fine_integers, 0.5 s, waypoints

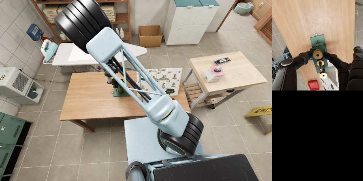R 617 309 1038, 0 0 -100, 93 -37 0, 34, tips 0 -30 175, 30 116 164, 0 28 178, -30 116 163. Base. Camera 5 194 1879, 49 -7 -87, -15 -99 0
61678,30940,103840,25987,17629,-31,3442,0,-2982,17532,3034,11643,16400,0,2790,17800,-3034,11619,16309,0,0,0

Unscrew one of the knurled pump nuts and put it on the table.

61684,30934,103876,30185,8618,20,2692,0,-2631,17532,3034,12455,15687,0,2119,17719,-3034,12387,15805,-22,1,0
